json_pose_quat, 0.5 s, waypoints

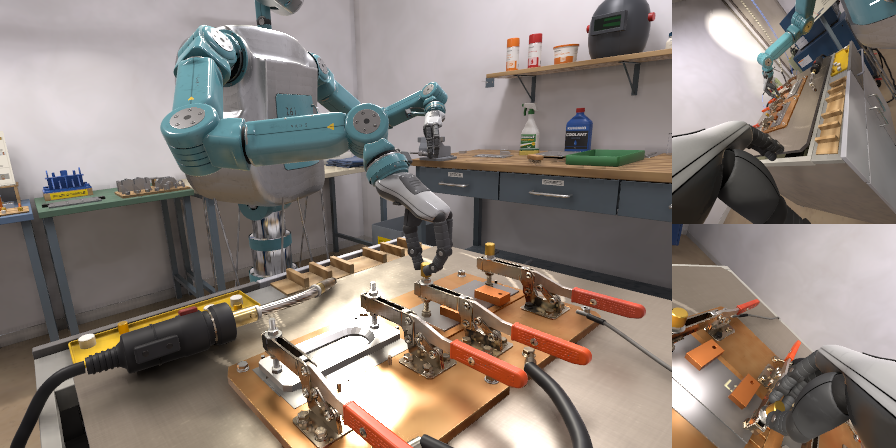R 549 -415 904, 0 0 -100, 88 -48 0, 7, tips 14 35 124, 24 57 125, 6 58 125. L 424 285 1004, 4 -17 -98, -24 96 -18, 96, tips 15 12 123, 21 -106 124, 4 -106 125. Base. Camera 670 -1003 1119, -40 88 -24, 92 40 -6
{"right": {"position": [0.549, -0.415, 0.904], "rotation": [0.001, 0.861, 0.509, -0.002], "gripper": 0.007, "thumb": [0.014, 0.035, 0.124], "index": [0.024, 0.057, 0.125], "middle": [0.006, 0.058, 0.125]}, "left": {"position": [0.424, 0.285, 1.004], "rotation": [0.010, -0.120, 0.989, -0.088], "gripper": 0.096, "thumb": [0.015, 0.012, 0.123], "index": [0.021, -0.106, 0.124], "middle": [0.004, -0.106, 0.125]}, "base": [0.000, 0.000, 0.000]}

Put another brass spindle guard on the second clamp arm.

{"right": {"position": [0.549, -0.415, 0.899], "rotation": [0.002, 0.859, 0.513, -0.003], "gripper": 0.000, "thumb": [0.015, 0.044, 0.121], "index": [0.023, 0.052, 0.124], "middle": [0.006, 0.054, 0.123]}, "left": {"position": [0.424, 0.284, 1.004], "rotation": [0.012, -0.120, 0.989, -0.088]}}
